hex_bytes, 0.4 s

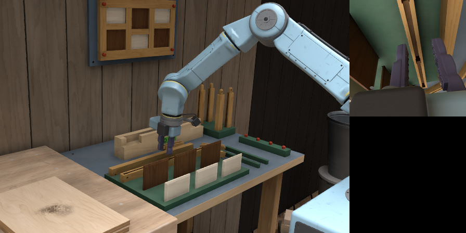R 1 451 1190, -6 100 7, -71 -9 70, 29. Base. Camera 511, 1 28 96, 100 -5 0

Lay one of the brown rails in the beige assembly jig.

7C97DE95D7F681A802AAC800800800
